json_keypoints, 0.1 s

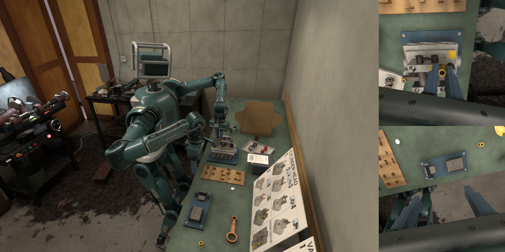R 359 -361 283, -1 1 -100, -2 -100 -1, 80. L 390 48 149, -1 0 -100, -96 27 1, 13. Base. Camera 552 -1034 882, -26 82 -51, 96 27 -6
{"right": {"points": [360.9, -361.8, 402.7, 360.2, -310.7, 283.1, 358.5, -411.0, 282.3]}, "left": {"points": [390.5, 48.0, 269.3, 374.0, 52.7, 149.4, 405.8, 43.7, 149.2]}, "base": [0.0, 0.0, 0.000]}

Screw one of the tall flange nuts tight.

{"right": {"points": [361.2, -361.8, 402.8, 360.4, -310.6, 283.3, 358.6, -410.9, 282.4]}, "left": {"points": [390.4, 47.7, 269.3, 382.0, 54.4, 149.3, 397.8, 42.0, 149.2]}, "base": [0.0, 0.2, 0.000]}
